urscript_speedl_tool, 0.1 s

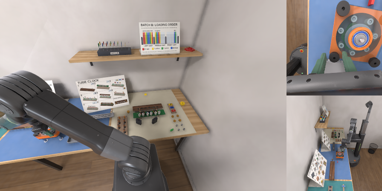R -616 614 324, 0 100 0, -38 0 92, 39. Base. Head -9 41. Camera 723, 0 66 75, 100 0 0

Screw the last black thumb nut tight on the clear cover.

speedl(in_tool([0.000, 0.001, -0.004, 0.00, 0.00, 0.00]), a=5)
rq_move(180)
set_base([0.000, 0.000, 0.00])
set_head([0.00, 0.00])
